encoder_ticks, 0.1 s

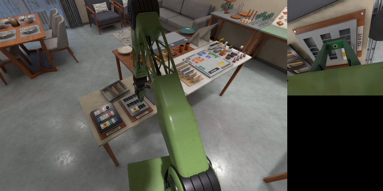R joints -6 57 118 -3 5 -105, 747 73 93, 1 0 -100, -91 -41 -1, 44. Torso joints 869. Head -11 49. Camera 16 180 987, 65 -12 -75, -18 -98 0
1978,2694,3394,2012,2099,854,44,869,1928,2605

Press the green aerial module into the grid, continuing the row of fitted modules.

1962,2691,3441,1967,2058,923,37,868,1927,2604
